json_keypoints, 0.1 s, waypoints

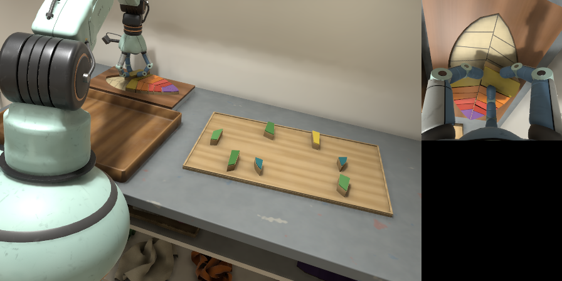R 619 213 48, -1 2 -100, 97 -23 -1, 33, tips 0 -25 132, 22 11 133, -22 11 133. Base. Camera -535 -459 600, 82 25 -51, 35 -93 10
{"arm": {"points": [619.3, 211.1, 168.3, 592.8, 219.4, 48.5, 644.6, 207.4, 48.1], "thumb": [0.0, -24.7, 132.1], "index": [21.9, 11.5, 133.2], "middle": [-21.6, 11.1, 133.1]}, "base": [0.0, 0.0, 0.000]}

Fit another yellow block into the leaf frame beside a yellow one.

{"arm": {"points": [624.3, 210.2, 162.0, 601.4, 217.3, 42.9, 638.9, 208.6, 41.4], "thumb": [0.0, -23.3, 131.0], "index": [12.8, 10.2, 128.6], "middle": [-12.6, 10.0, 128.5]}, "base": [0.7, 0.0, 0.000]}
